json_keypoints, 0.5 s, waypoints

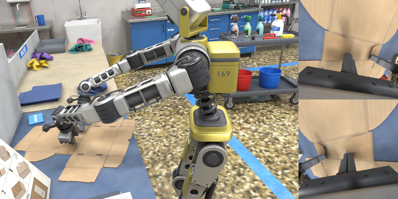R 582 -64 26, 8 42 -90, 0 -90 -43, 1. L 583 54 26, 9 -42 -90, -1 -90 43, 0. Base. Camera 89 1034 703, 12 -90 -42, -99 -11 -5
{"right": {"points": [571.8, -115.2, 134.1, 581.9, -54.7, 30.4, 581.9, -73.9, 21.4]}, "left": {"points": [572.4, 104.5, 133.9, 583.1, 44.5, 30.1, 583.3, 62.6, 21.6]}, "base": [0.0, 0.0, 0.000]}

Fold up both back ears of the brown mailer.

{"right": {"points": [582.8, -121.5, 210.1, 584.3, -72.9, 94.0, 583.8, -148.7, 87.2]}, "left": {"points": [571.8, 115.4, 212.2, 558.3, 57.0, 101.8, 557.4, 130.1, 88.3]}, "base": [0.1, 0.0, 0.000]}
